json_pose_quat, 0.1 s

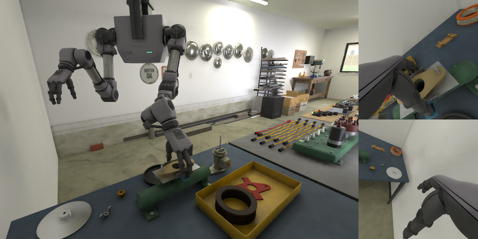R 410 -270 327, 0 0 -100, 100 0 0, 96, tips 15 -12 123, 26 106 124, 5 106 125, -11 40 66, -27 38 59. L 611 273 119, 0 1 -100, -76 -64 0, 95, tips 15 8 124, 26 -102 125, 5 -102 125, -11 -40 65, -27 -38 59. Base. Camera 1145 338 466, -95 -10 -30, -10 100 -1
{"right": {"position": [0.410, -0.270, 0.327], "rotation": [0.001, -0.708, -0.706, 0.000], "gripper": 0.096, "thumb": [0.015, -0.012, 0.123], "index": [0.026, 0.106, 0.124], "middle": [0.005, 0.106, 0.125], "ring": [-0.011, 0.040, 0.066], "little": [-0.027, 0.038, 0.059]}, "left": {"position": [0.611, 0.273, 0.119], "rotation": [0.003, -0.907, 0.422, 0.002], "gripper": 0.095, "thumb": [0.015, 0.008, 0.124], "index": [0.026, -0.102, 0.125], "middle": [0.005, -0.102, 0.125], "ring": [-0.011, -0.040, 0.065], "little": [-0.027, -0.038, 0.059]}, "base": [0.000, 0.000, 0.000]}

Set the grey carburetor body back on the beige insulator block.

{"right": {"index": [0.026, 0.105, 0.125], "middle": [0.005, 0.107, 0.125]}, "left": {"position": [0.611, 0.273, 0.124], "thumb": [0.015, 0.009, 0.124], "ring": [-0.011, -0.040, 0.066]}}
